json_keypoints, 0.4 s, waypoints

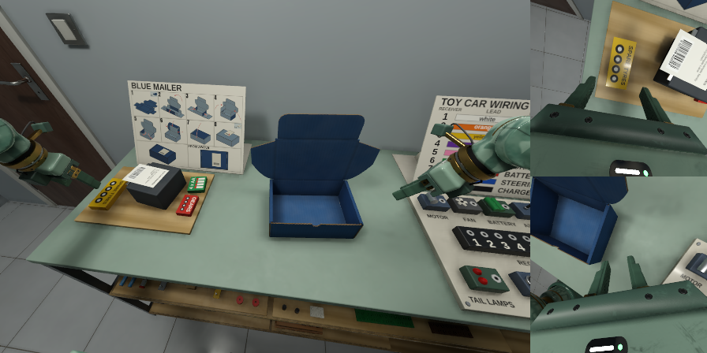R 521 -280 950, 21 38 -90, 67 -72 -15, 31. L 459 574 917, 29 1 -96, 4 -100 0, 79. Base. Head 8 46. Camera 169 12 1319, 69 10 -72, 14 -99 0
{"right": {"points": [495.6, -325.0, 1058.5, 503.4, -261.5, 953.9, 537.6, -298.3, 946.4]}, "left": {"points": [423.8, 572.2, 1032.0, 460.6, 524.3, 917.2, 456.9, 622.8, 917.2]}, "base": [0.0, 0.0, 0.000], "head": [0.143, 0.798]}

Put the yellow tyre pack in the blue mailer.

{"right": {"points": [524.0, -359.0, 1057.9, 524.6, -281.5, 962.9, 565.9, -309.7, 953.7]}, "left": {"points": [422.9, 570.4, 1031.3, 460.9, 523.8, 916.4, 456.7, 622.3, 917.3]}, "base": [-0.1, -0.1, 0.000]}
